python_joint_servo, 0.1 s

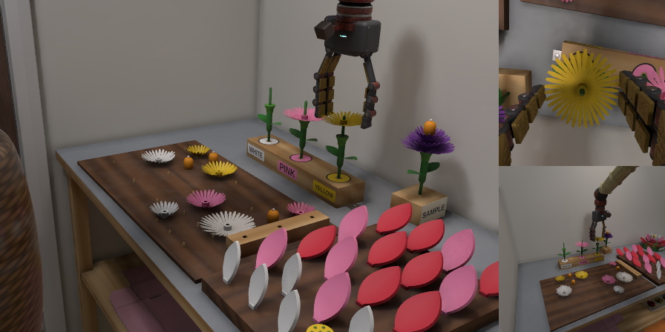R joints 19 48 18 55 0 58 -11, 759 -249 176, 0 0 -100, 15 99 0, 87. Torso joints 267. Camera -208 -734 489, 75 55 -37, 60 -80 3
arm.servo_j([0.332, 0.845, 0.316, 0.956, 0.003, 1.019, -0.184])
arm.gripper.move(0.087)
torso.move(0.267)

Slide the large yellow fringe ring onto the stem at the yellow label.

arm.servo_j([0.333, 0.858, 0.326, 0.957, 0.003, 0.993, -0.186])
arm.gripper.move(0.086)
